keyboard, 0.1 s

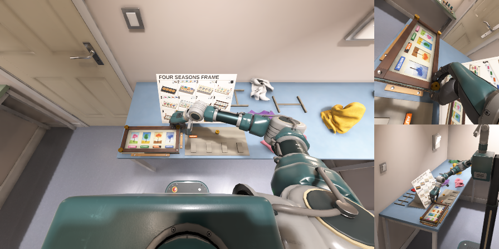R -54 660 332, 0 100 1, -96 0 28, 29, tips 15 25 125, 24 68 125, 6 68 125, -10 41 65, -22 40 59. Base. Head 0 62. Camera 1495, 0 88 47, 100 0 0

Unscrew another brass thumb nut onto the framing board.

> a1 f1 e9
